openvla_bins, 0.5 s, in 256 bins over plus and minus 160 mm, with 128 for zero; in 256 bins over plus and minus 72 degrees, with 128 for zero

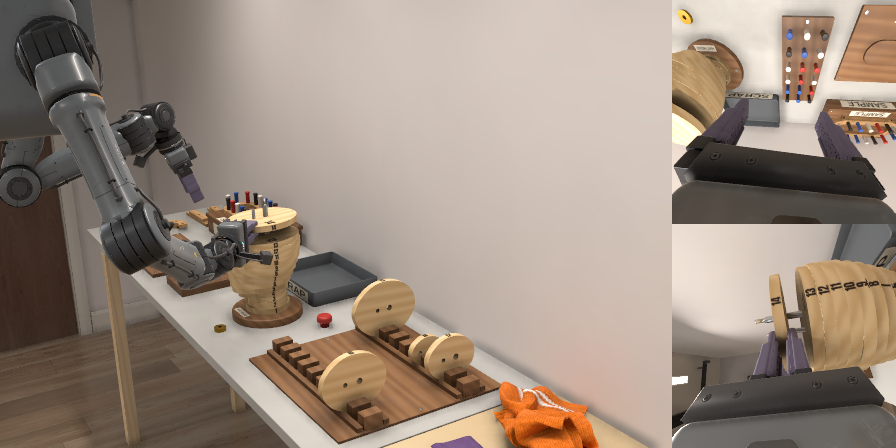R -193 12 1932, 28 -31 91, 4 95 31, 13. L -358 -82 2151, 36 85 39, -33 -27 90, 94. Base. Camera 818, -4 -95 -30

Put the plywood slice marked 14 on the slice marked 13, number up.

129 135 130 128 128 128 66 128 128 128 128 128 128 255 128 128 128
